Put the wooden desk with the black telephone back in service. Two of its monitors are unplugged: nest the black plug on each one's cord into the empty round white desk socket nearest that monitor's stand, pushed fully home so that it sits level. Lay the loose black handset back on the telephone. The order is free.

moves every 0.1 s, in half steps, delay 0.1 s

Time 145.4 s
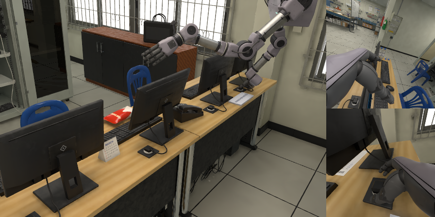C526 R671716818443569546564502577079t516500624i525595625m505594625r489540565l473538558e705608765 L488596605424559527534500594096t515512623i526395624m505394625r484394622l460398603e610593628

Rt499501500
R500500500m500499500
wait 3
R500498500
hold
R502488498
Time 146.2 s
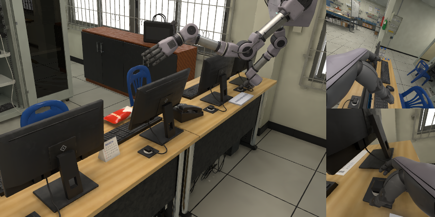C526 R670716818443569545564502577079t515500624i525594626m505594625r489540566l473537559e706608765 L488596605424559527534500594096t515512623i526395624m505394625r484394622l460398603e610593628

R506468497
R522452480502498502500
R544448458
R560444437504496504500
R567440432507496507500
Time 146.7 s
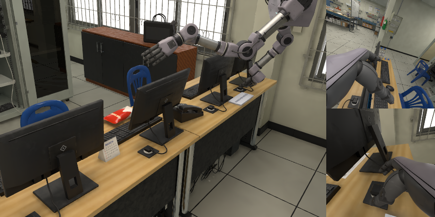C526 R675707813443568546564502577079t515500624i525594626m505594625r489540566l473537559e718602764 L488596605424559528534500594096t515512623i526395624m505394625r484394622l460398603e610593628

R567434434509498509500
R562428442509500509500
R555430453509500509500
R541442466509500509500
R524462480
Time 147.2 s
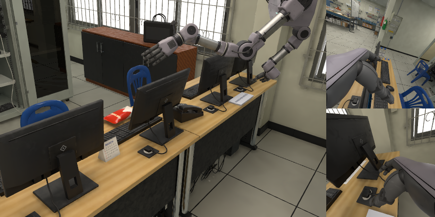C526 R691690798439562549563501578079t515500624i525594626m505594625r489540566l473537559e738588753 L488596605424559528534500594096t515512623i526395624m505394625r484394622l460398603e610593628

R509480491
hold
R500500500
hold
hold
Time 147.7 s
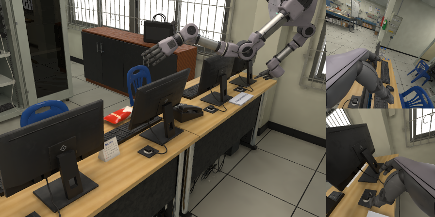C526 R694684796437559550563500578079t515500624i525594626m505594625r489540566l473537559e741584750 L488596605424559527534500594096t515512623i526395624m505394625r484394622l460398603e610593628

hold
hold
hold
hold
hold
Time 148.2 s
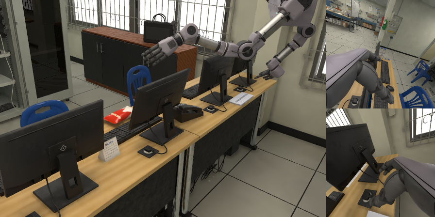C526 R694684796437559550563500578079t515500624i525594626m505594625r489540566l473537559e741584750 L488596605424559527534500594096t515512623i526395624m505394625r484394622l460398603e610593628

hold
hold
hold
hold
hold
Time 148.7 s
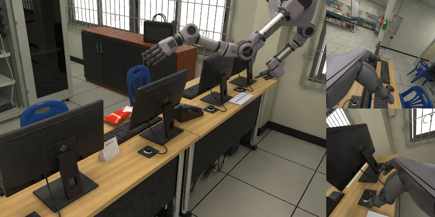C526 R694684796437559550563500578079t515500624i525594626m505594625r489540566l473537559e741584750 L488596605424559527534500594096t515512623i526395624m505394625r484394622l460398603e610593628

done
